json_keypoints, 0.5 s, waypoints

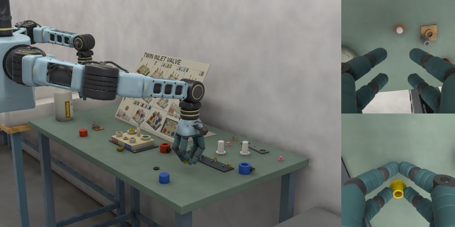R 492 -457 822, 0 0 -100, -100 0 0, 0, tips 19 -5 131, 19 7 131, -19 13 131, -19 -13 131. L 403 198 906, 0 0 -100, 0 -100 0, 26, tips 19 21 131, 19 -21 131, -19 -21 131, -19 21 131. Base. Camera -256 -1619 1354, 49 83 -27, 86 -51 -1
{"right": {"points": [492.6, -457.7, 942.3, 502.2, -457.3, 822.2, 482.2, -457.4, 822.3], "thumb": [18.8, -5.2, 130.8], "index": [18.6, 7.4, 130.8], "middle": [-18.6, 13.4, 131.0], "ring": [-18.6, -13.4, 130.6]}, "left": {"points": [403.0, 198.0, 1026.3, 402.7, 175.4, 906.2, 402.7, 221.0, 906.3], "thumb": [18.6, 20.9, 130.9], "index": [18.6, -20.9, 131.3], "middle": [-18.6, -20.9, 131.3], "ring": [-18.6, 21.0, 131.2]}, "base": [0.0, 0.0, 0.000]}

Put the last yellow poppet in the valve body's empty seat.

{"right": {"points": [492.8, -309.9, 965.7, 501.7, -310.4, 845.6, 481.7, -310.4, 845.8], "thumb": [18.8, -3.3, 129.9], "index": [18.6, 2.4, 128.4], "middle": [-18.6, 8.6, 128.9], "ring": [-18.6, -8.9, 128.9]}, "left": {"points": [403.0, 198.2, 1026.2, 402.8, 175.4, 906.2, 402.8, 221.3, 906.2], "thumb": [18.6, 21.1, 131.0], "index": [18.6, -21.1, 131.5], "middle": [-18.6, -21.1, 131.5], "ring": [-18.6, 21.2, 131.4]}}
